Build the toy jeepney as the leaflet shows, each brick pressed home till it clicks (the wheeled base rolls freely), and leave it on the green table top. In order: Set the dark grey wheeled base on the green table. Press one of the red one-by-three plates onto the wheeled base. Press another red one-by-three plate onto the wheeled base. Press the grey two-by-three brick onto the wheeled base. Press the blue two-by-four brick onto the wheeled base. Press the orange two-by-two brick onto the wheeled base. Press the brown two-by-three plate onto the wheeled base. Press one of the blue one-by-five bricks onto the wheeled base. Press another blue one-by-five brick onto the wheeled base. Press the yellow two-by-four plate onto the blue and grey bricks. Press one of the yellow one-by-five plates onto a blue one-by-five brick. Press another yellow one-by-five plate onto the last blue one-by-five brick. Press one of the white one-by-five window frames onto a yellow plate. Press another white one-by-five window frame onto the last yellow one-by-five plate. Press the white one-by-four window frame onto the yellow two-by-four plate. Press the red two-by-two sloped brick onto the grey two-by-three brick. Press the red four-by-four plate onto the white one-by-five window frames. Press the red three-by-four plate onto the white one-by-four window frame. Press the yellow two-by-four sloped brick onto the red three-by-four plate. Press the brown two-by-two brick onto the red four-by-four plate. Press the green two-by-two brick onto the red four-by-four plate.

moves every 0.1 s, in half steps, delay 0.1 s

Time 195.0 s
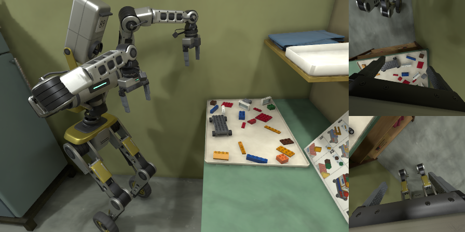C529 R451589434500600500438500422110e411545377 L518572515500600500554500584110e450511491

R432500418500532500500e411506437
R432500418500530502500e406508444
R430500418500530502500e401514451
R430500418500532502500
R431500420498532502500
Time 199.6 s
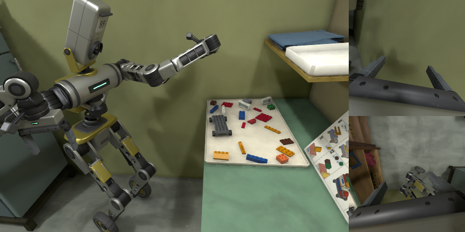C529 R398589370500600500400500494110e335566358 L511562521454533582568453557110e471567464

L443484485546482499500e485592492
L440484477548482498500e484602501
L436482470548482496500e481598507
L436480466548484496500e479586509
L433478460546482495500e478582516
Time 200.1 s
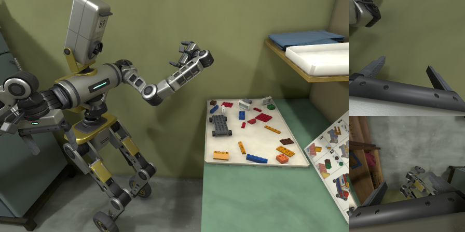C529 R398589370500600500400500494110e335566358 L495557516441498580558430541110e466590463

L430478454545482493500e484580525
L430478452545480491500e492576536
L431480450543476489500e501566544
L437484447540472485500e512554553
L445488446540470482500e526544561
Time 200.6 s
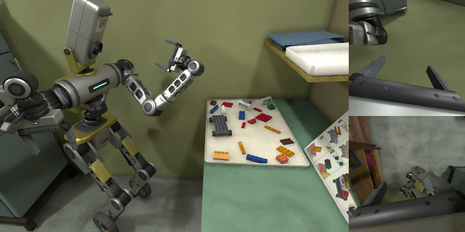C529 R398589370500600500400500494110e335566358 L477551503426474562546413518110e462611470

L457494444535468480500e537534567
L467502443531466479500e543522566
L474512441529464477500e539508557
L481518442526464474500e548502575
L487528443522464470500e569492613
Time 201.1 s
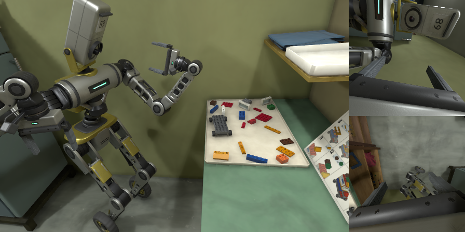C529 R398589370500600500400500494110e335566358 L467551489409474533528404502110e470619485

L491538445517464469500e570478624
L495548444515468465500e560462612
L497554444512470462500e548454587
L500560447509474456500e539452565
L500564449507478454500e529454544
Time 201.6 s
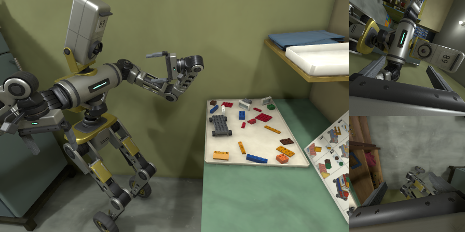C529 R398589370500600500400500494110e335566358 L464563474400501501499401490110e486612513

L503566453507484452500e525454528
L505568457504488451500e521458517
L510566462502492449500e518458509
L515564465502496449500e517454507
L521560468502498449500e517450507
